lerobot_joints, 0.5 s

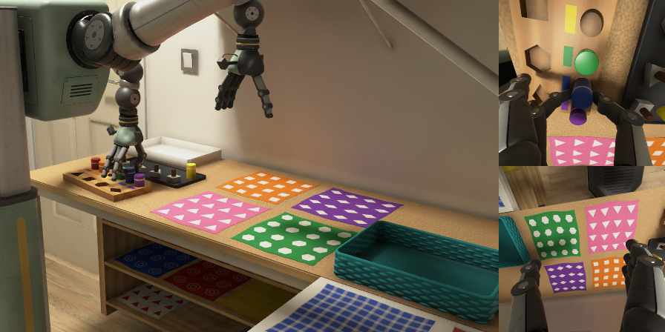R joints 161 64 -145 130 -84 27 54, 380 -364 1110, 0 1 -100, 1 100 1, 126, tips 0 -75 145, 23 74 147, 0 74 147, -23 74 147. L joints 96 23 -123 122 -60 -10 3, 377 104 844, 0 0 -100, 100 -1 0, 27, tips 0 24 145, 23 -82 144, 0 -21 146, -23 -78 145. Torso joints 761. Base. Camera -724 -1275 1373, 75 60 -28, 64 -77 3
{"right_j1.pos": 161.3, "right_j2.pos": 64.2, "right_j3.pos": -145.4, "right_j4.pos": 129.9, "right_j5.pos": -83.7, "right_j6.pos": 27.5, "right_j7.pos": 53.7, "right_grip.pos": 100, "right_thumb_x.pos": 0.0, "right_thumb_y.pos": -75.3, "right_thumb_z.pos": 145.1, "right_index_x.pos": 23.0, "right_index_y.pos": 73.6, "right_index_z.pos": 146.7, "right_middle_x.pos": 0.0, "right_middle_y.pos": 73.6, "right_middle_z.pos": 146.7, "right_ring_x.pos": -23.0, "right_ring_y.pos": 73.6, "right_ring_z.pos": 146.7, "left_j1.pos": 96.4, "left_j2.pos": 23.2, "left_j3.pos": -123.1, "left_j4.pos": 121.6, "left_j5.pos": -60.5, "left_j6.pos": -10.1, "left_j7.pos": 3.3, "left_grip.pos": 21, "left_thumb_x.pos": 0.0, "left_thumb_y.pos": 23.5, "left_thumb_z.pos": 144.6, "left_index_x.pos": 23.0, "left_index_y.pos": -82.2, "left_index_z.pos": 143.6, "left_middle_x.pos": 0.0, "left_middle_y.pos": -21.1, "left_middle_z.pos": 146.4, "left_ring_x.pos": -23.0, "left_ring_y.pos": -78.3, "left_ring_z.pos": 144.5, "t1.pos": 761.4, "forward.pos": 0.0, "left.pos": 0.0, "turn_left.pos": 0.0}

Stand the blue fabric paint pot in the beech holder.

{"right_j1.pos": 161.3, "right_j2.pos": 64.2, "right_j3.pos": -145.4, "right_j4.pos": 129.9, "right_j5.pos": -83.6, "right_j6.pos": 27.5, "right_j7.pos": 53.7, "right_grip.pos": 100, "right_thumb_x.pos": 0.0, "right_thumb_y.pos": -75.3, "right_thumb_z.pos": 145.1, "right_index_x.pos": 23.0, "right_index_y.pos": 73.6, "right_index_z.pos": 146.8, "right_middle_x.pos": 0.0, "right_middle_y.pos": 73.6, "right_middle_z.pos": 146.8, "right_ring_x.pos": -23.0, "right_ring_y.pos": 73.6, "right_ring_z.pos": 146.8, "left_j1.pos": 95.2, "left_j2.pos": 22.9, "left_j3.pos": -123.6, "left_j4.pos": 120.6, "left_j5.pos": -59.9, "left_j6.pos": -11.1, "left_j7.pos": 2.5, "left_grip.pos": 10, "left_thumb_x.pos": 0.0, "left_thumb_y.pos": 15.0, "left_thumb_z.pos": 141.9, "left_index_x.pos": 23.0, "left_index_y.pos": -81.8, "left_index_z.pos": 143.8, "left_middle_x.pos": 0.0, "left_middle_y.pos": -8.1, "left_middle_z.pos": 142.4, "left_ring_x.pos": -23.0, "left_ring_y.pos": -77.9, "left_ring_z.pos": 144.7, "t1.pos": 761.4, "forward.pos": 0.0, "left.pos": 0.0, "turn_left.pos": 0.0}
